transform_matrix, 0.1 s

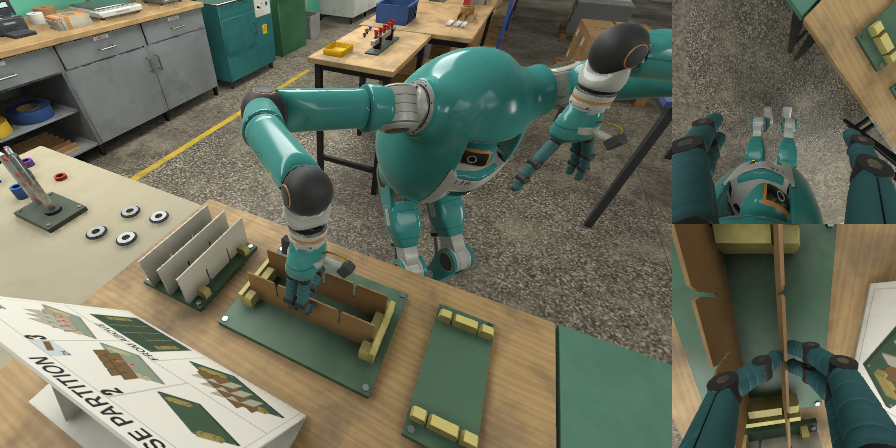R 398 -569 81, 8 -7 -99, 71 -69 11, 1, tips 0 -9 144, 12 9 146, -12 9 146. L 367 -55 222, 0 0 -100, 0 -100 0, 126, tips 0 75 145, 12 -74 147, -12 -74 147. Base. Camera 744 -642 602, -69 25 -68, 33 94 2
right matrix: 0.696 0.713 0.084 0.398 0.718 -0.692 -0.073 -0.569 0.006 0.111 -0.994 0.081; gripper: 0.001; thumb: 0.000 -0.009 0.144; index: 0.012 0.009 0.146; middle: -0.012 0.009 0.146
left matrix: 1.000 0.000 0.000 0.367 0.000 -1.000 0.000 -0.055 0.000 0.000 -1.000 0.222; gripper: 0.126; thumb: 0.000 0.075 0.145; index: 0.012 -0.074 0.147; middle: -0.012 -0.074 0.147
base: 0.000 0.000 0.000

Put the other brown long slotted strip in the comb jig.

right matrix: 0.696 0.713 0.084 0.398 0.718 -0.692 -0.072 -0.569 0.007 0.110 -0.994 0.080; gripper: 0.009; thumb: 0.000 -0.015 0.144; index: 0.012 0.015 0.146; middle: -0.012 0.015 0.146
left matrix: 1.000 0.000 0.000 0.368 0.000 -1.000 0.000 -0.055 0.000 0.000 -1.000 0.222
